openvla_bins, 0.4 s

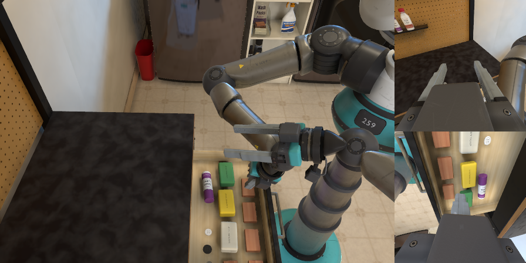R 155 160 938, -20 44 87, -96 -26 -9, 0. L 80 19 662, -89 -4 46, 35 -70 62, 60. Camera 949, 0 -67 -74

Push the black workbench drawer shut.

191 159 99 90 126 161 1 128 128 128 128 128 128 192
